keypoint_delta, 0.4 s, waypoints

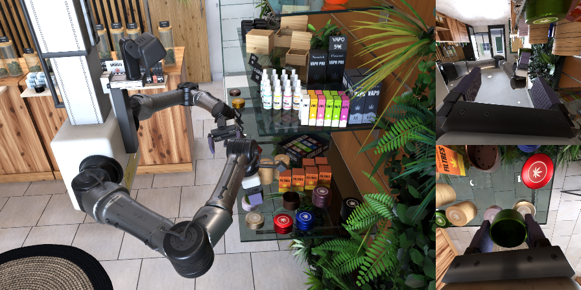R 63 772 872, 18 98 7, 11 5 -99, 59. L -20 758 1126, 2 24 -97, 97 -23 -3, 94. Camera 869, -4 56 83, 100 6 0

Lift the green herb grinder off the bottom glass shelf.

R441470599497506474484499497 L506524461504471500498420487
